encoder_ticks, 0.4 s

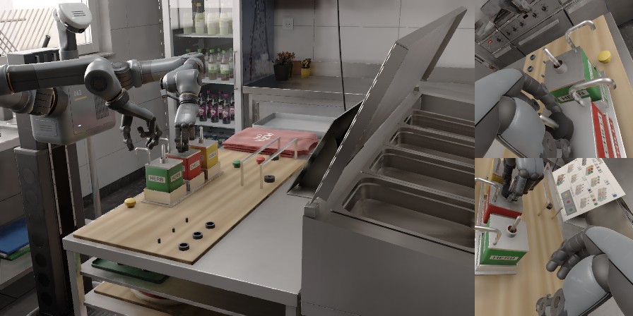R joints 82 100 -68 115 123 -61 -23, 528 -280 233, -2 -2 -100, 58 81 -3, 36, tips 17 21 124, 26 73 125, 6 73 125, -13 40 66. L joints 82 60 -71 120 88 -52 14, 509 -23 156, -1 1 -100, -40 92 1, 18, tips 16 -21 123, 25 -69 125, 6 -44 66, -13 -41 58. Torso joints 633. Base. Camera 1389 -1451 649, -41 86 -31, 90 43 -2
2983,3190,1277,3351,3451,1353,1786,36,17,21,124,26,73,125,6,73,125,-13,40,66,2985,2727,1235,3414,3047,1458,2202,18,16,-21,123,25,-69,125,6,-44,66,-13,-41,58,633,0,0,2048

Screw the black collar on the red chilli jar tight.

2984,3191,1279,3351,3453,1351,1786,36,17,21,124,26,73,125,6,73,124,-13,40,66,2943,2586,1365,3176,3376,1220,1533,4,18,-33,121,25,-57,121,6,-45,64,-13,-41,57,632,0,0,2048
